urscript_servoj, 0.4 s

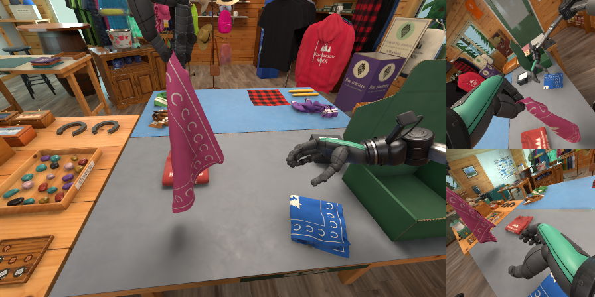R joints 117 85 -125 103 160 -48 -19, 445 -238 199, -30 81 -50, 94 34 0, 66, tips 15 6 124, 21 87 125, 4 87 126, -13 87 121, -28 90 109. L joints 126 41 -89 89 135 -68 -28, 469 30 439, 3 -18 -98, -17 97 -18, 0, tips 11 -40 124, 17 -48 125, 3 -48 126, -12 -47 122, -28 -49 109. Torso joints 251. Base. Head -6 31. Camera 141 -9 517, 78 -8 -62, -10 -100 1
servoj([2.0373, 1.4764, -2.1834, 1.8014, 2.7890, -0.8442, -0.3287]) # right
rq_move(79) # right
set_thumb([0.015, 0.006, 0.124]) # right
set_index([0.021, 0.087, 0.125]) # right
set_middle([0.004, 0.087, 0.126]) # right
set_ring([-0.013, 0.087, 0.121]) # right
set_little([-0.028, 0.090, 0.109]) # right
servoj([2.2062, 0.7166, -1.5599, 1.5498, 2.3548, -1.1862, -0.4946]) # left
rq_move(255) # left
set_thumb([0.011, -0.040, 0.124]) # left
set_index([0.017, -0.048, 0.125]) # left
set_middle([0.003, -0.048, 0.126]) # left
set_ring([-0.012, -0.047, 0.122]) # left
set_little([-0.028, -0.049, 0.109]) # left
set_torso([0.251])
set_base([0.000, 0.000, 0.0000])
set_head([-0.0995, 0.5484])

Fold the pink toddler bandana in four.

rq_move(80) # right
set_thumb([0.015, 0.005, 0.124]) # right
set_middle([0.004, 0.088, 0.126]) # right
set_little([-0.027, 0.090, 0.109]) # right
set_thumb([0.017, -0.061, 0.115]) # left
set_index([0.019, -0.036, 0.120]) # left
set_middle([0.004, -0.042, 0.123]) # left
set_head([-0.1020, 0.5498])
